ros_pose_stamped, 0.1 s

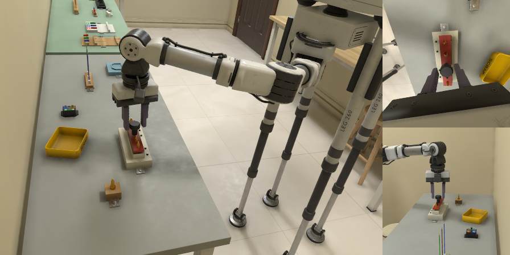R 830 -137 94, -1 0 -100, 98 -22 -1, 39. Camera 1245 510 590, -59 -60 -54, -76 64 11
pose: {position: {x: 0.8299, y: -0.1369, z: 0.0935}, orientation: {x: -0.780, y: -0.626, z: 0.003, w: 0.004}}
gripper: {position: 0.0388}

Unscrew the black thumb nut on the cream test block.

pose: {position: {x: 0.8298, y: -0.1373, z: 0.0939}, orientation: {x: -0.913, y: -0.409, z: 0.003, w: 0.004}}
